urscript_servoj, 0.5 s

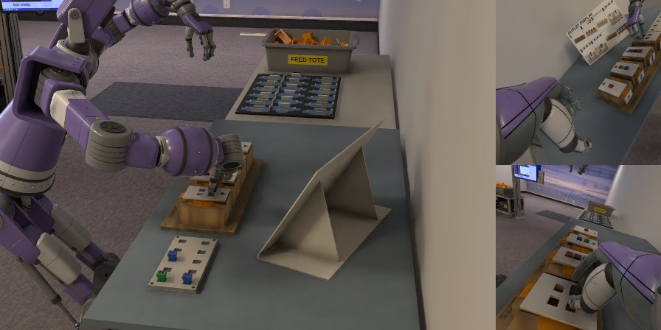R joints 100 63 -85 89 133 -65 -57, 456 -207 96, -29 26 -92, 31 94 17, 24, tips 14 28 124, 24 66 125, 6 66 124, -10 42 58. L joints 87 87 -29 108 109 -83 -16, 425 358 317, 0 0 -100, -77 64 0, 48, tips 15 -15 125, 24 -78 125, 6 -79 125, -10 -40 67. Torso joints 403. Base. Camera 441 -1828 843, 6 92 -39, 100 -7 0
servoj([1.7447, 1.1059, -1.4820, 1.5620, 2.3261, -1.1326, -1.0001]) # right
rq_move(192) # right
set_thumb([0.014, 0.028, 0.124]) # right
set_index([0.024, 0.066, 0.125]) # right
set_middle([0.006, 0.066, 0.124]) # right
set_ring([-0.010, 0.042, 0.058]) # right
servoj([1.5104, 1.5142, -0.4986, 1.8781, 1.8970, -1.4516, -0.2771]) # left
rq_move(127) # left
set_thumb([0.015, -0.015, 0.125]) # left
set_index([0.024, -0.078, 0.125]) # left
set_middle([0.006, -0.079, 0.125]) # left
set_ring([-0.010, -0.040, 0.067]) # left
set_torso([0.403])
set_base([0.000, 0.000, 0.0000])

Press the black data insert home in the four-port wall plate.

servoj([1.8606, 1.1888, -1.5180, 1.8800, 1.9286, -0.9692, -0.7888]) # right
rq_move(185) # right
set_thumb([0.015, 0.026, 0.124]) # right
set_index([0.024, 0.067, 0.125]) # right
set_middle([0.006, 0.068, 0.125]) # right
set_ring([-0.010, 0.041, 0.065]) # right
servoj([1.5098, 1.5152, -0.4988, 1.8781, 1.8979, -1.4507, -0.2779]) # left
rq_move(126) # left
set_thumb([0.014, -0.015, 0.125]) # left
set_index([0.024, -0.079, 0.125]) # left
